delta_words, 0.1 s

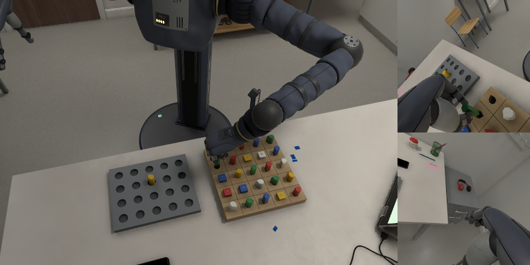R -472 463 638, 0 100 0, -30 0 -95, 96, tips 15 -12 123, 21 106 124, 4 106 125, -13 107 122, -28 104 102. L 63 702 480, 0 100 -1, 100 0 -4, 4, tips 15 -34 124, 15 -60 126, 7 -45 62, -10 -43 56, -22 -42 51. Camera 1526, 1 78 63, 100 -1 0

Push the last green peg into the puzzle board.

R right 0 L right 1 down 10 cw 1 close 4t503485496i503515495m500500500r500500500l500500500
